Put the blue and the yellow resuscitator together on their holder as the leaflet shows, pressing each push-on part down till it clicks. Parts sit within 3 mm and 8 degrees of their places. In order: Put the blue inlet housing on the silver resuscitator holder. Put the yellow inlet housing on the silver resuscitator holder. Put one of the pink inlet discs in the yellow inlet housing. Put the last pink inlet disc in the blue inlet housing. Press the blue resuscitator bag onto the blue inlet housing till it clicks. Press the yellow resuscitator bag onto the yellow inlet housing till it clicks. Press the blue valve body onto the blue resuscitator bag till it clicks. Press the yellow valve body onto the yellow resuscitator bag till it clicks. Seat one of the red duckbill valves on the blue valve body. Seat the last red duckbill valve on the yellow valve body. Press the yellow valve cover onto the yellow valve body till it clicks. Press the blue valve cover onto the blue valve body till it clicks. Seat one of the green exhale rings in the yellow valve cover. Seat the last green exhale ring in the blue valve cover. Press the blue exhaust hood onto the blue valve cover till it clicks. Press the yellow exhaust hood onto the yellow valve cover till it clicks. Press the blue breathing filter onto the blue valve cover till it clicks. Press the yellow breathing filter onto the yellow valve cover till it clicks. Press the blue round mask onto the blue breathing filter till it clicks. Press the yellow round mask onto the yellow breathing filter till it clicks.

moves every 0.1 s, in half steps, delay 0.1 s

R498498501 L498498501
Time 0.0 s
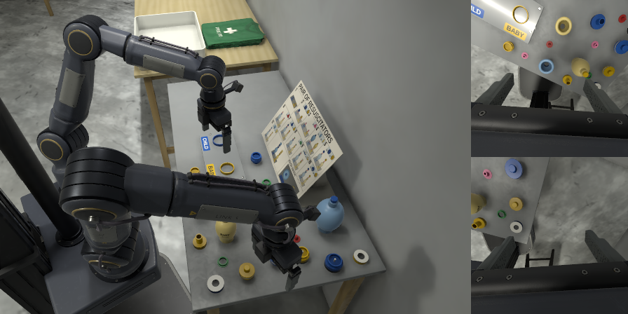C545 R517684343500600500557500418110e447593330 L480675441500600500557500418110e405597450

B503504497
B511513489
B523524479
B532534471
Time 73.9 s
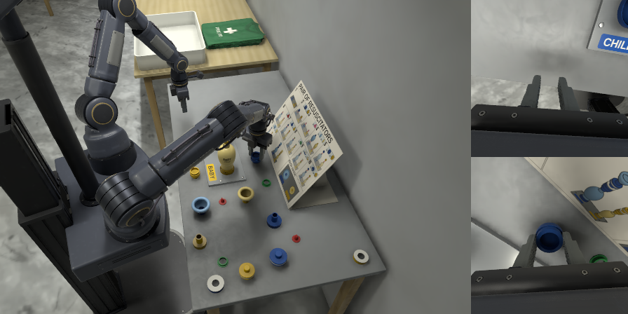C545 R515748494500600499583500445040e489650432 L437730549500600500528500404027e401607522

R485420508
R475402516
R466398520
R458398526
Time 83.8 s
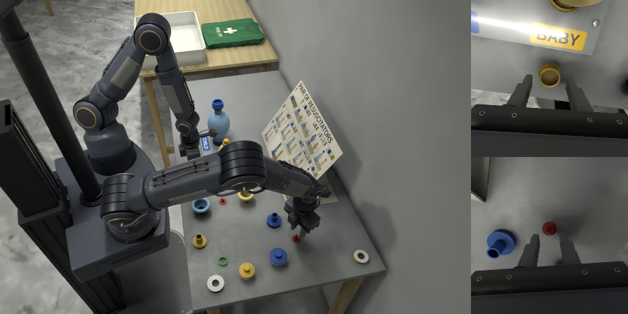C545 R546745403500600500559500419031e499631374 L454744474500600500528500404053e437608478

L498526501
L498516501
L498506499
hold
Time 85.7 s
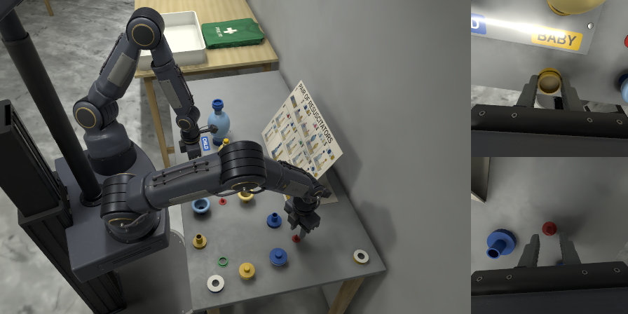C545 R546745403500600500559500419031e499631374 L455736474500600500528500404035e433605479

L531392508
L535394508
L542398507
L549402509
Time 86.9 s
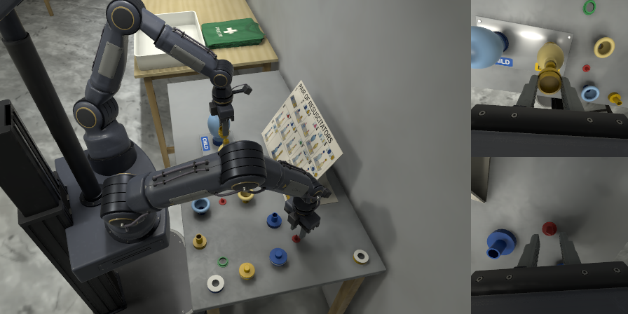C545 R546745403500600500559500419031e499631374 L485701480499600500528501404035e420597485

L499512502
hold
hold
hold
R498508499 L501500498
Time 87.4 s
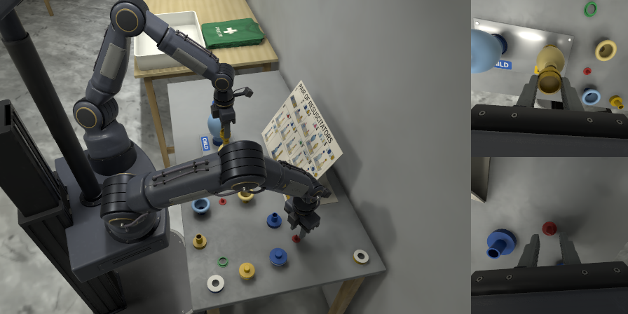C545 R546745403500600500559500419031e499631374 L485704480500600500528500404035e422599485

R498518499 L502504499
R498528499 L501506498
R498532501 L498506499
R498528501 L498506501
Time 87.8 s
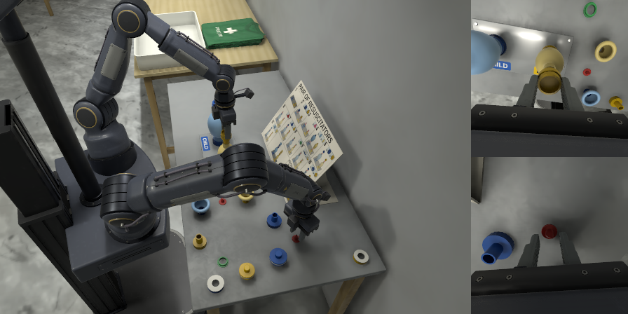C545 R546750403500600500559500419031e500633374 L486705480500600500528500404035e423599485

R498516499 L498508501
R498506499 L498512501
L498516499
L498518501
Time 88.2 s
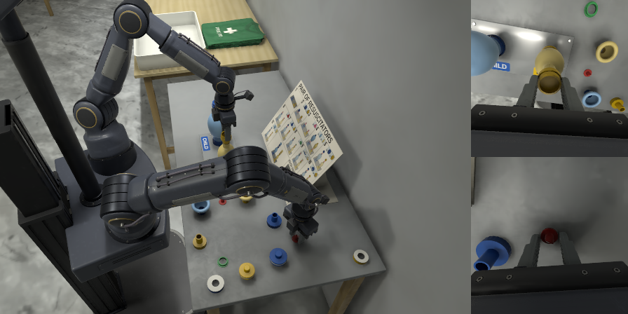C545 R546753403500600500559500419031e502636375 L486707480500600500528500404035e424600485

L498518501
L498522501
L498528501
L495526503500500500500
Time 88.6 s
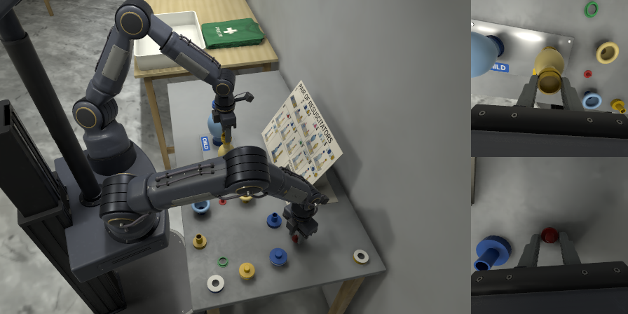C545 R546753403500600500559500419031e502636375 L486708480500600500528500404035e425600485

L495524503
L495512503
L495500503
L496492501
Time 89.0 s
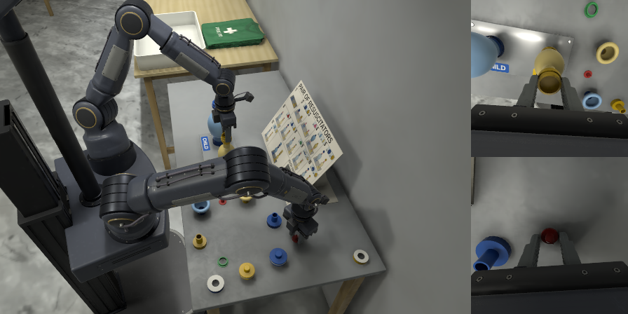C545 R546753403500600500559500419031e502636375 L486708480500600500528500404035e425600485

L496484501
L496484499
hold
hold
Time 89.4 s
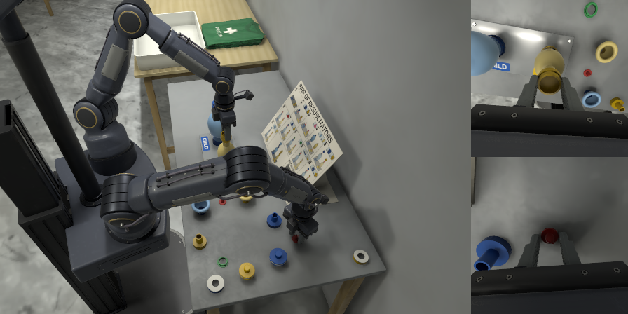C545 R546753403500600500559500419031e502636375 L486706480500600500528500404035e424600485

hold
L498504501
L498508501
L498508501
L498504499
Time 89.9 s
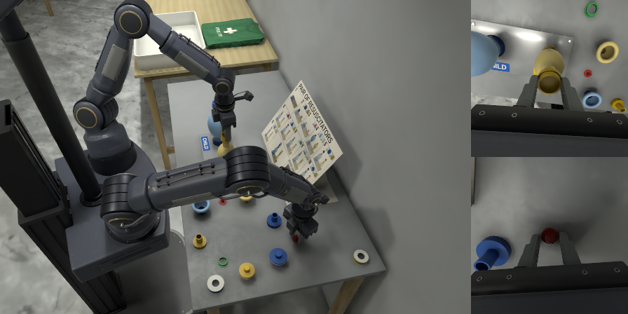C545 R546753403500600500559500419031e502636375 L486708480500600500528500404035e424600485

L498502499
hold
hold
R500498500500500500469 L498500501500500500513
hold
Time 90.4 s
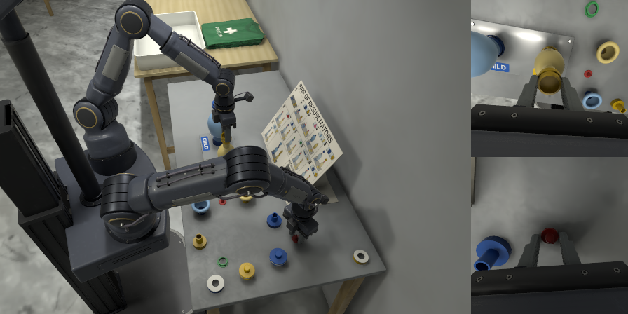C545 R546753403500600500559500419031e502636375 L486708480500600500528500404035e425600485

R498498501
hold
hold
hold
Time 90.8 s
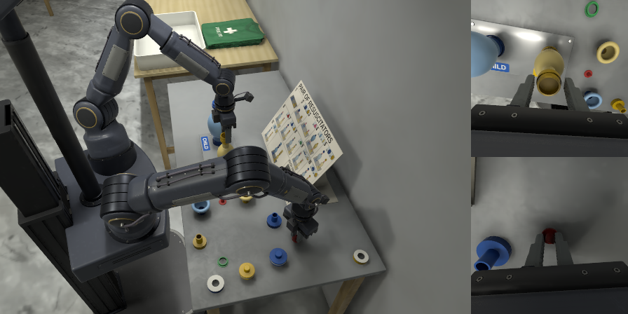C545 R546753404500600500559500419013e502636375 L486708480500600500528500404048e425600485

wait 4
R498484499 L498486501
R497468503 L496472501
R489444516 L492458506
R479426532 L488450515
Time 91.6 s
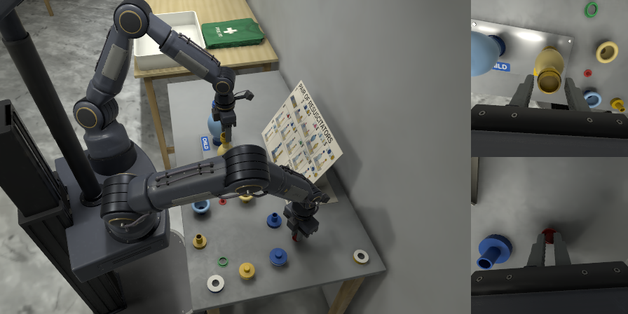C545 R546750404500600500559500419013e501634375 L486706480500600500528500404048e423599485

R467418551 L474450534
R459420568501498498500e469448516 L461454554
R451426580 L447466573
R448434583502498499500 L440478583
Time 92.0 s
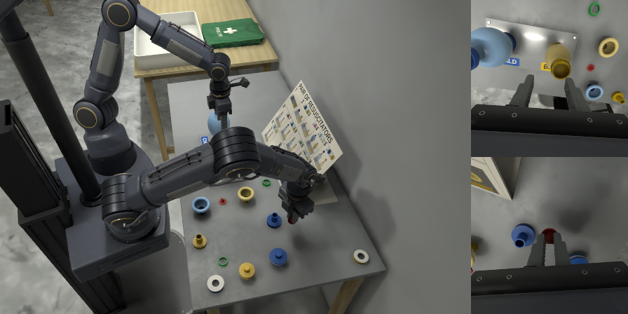C545 R540735413501600500560500420013e495623377 L481696486500600500528500404048e415595488

R447440587 L437492588
R445446589502498499500 L434502590
R446452591 L435510588
R446452593502498499500 L437514588500500500500
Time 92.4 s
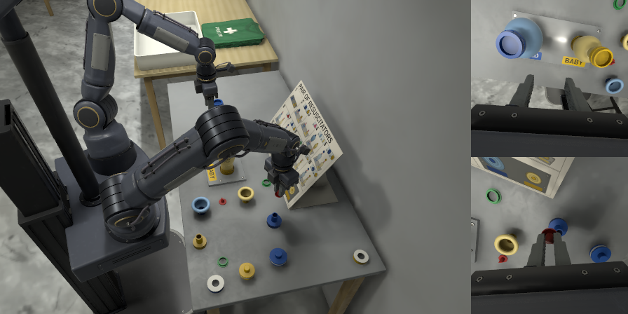C545 R530722431502600501561500420013e488614384 L469694504500600500528500404048e403593496

R447454589503498497500 L439516587
R444454591503496497500 L437516588
R444452592503496497500 L435516588
R446450593503496497500 L437516587
